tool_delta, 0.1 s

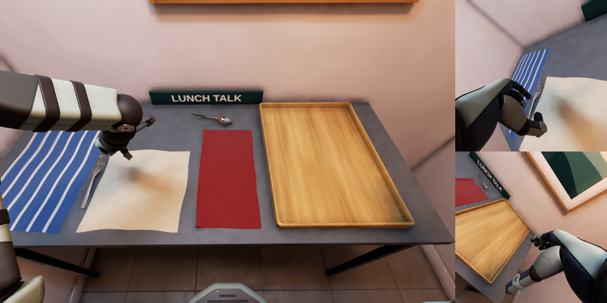R 448 252 200, 0 100 0, 0 0 100, 81, tips 13 -10 103, 18 89 104, 3 90 105, -11 90 102. L -319 511 380, -2 100 0, 88 2 -47, 20, tips 14 -16 91, 14 -61 91, 5 -37 62, -9 -33 55. Base. Head 0 53. Camera 651, 0 79 61, 100 0 0

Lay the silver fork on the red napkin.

R500500500 L478456528501500481496t500498499i501502499m500500500r500500500 B500500500
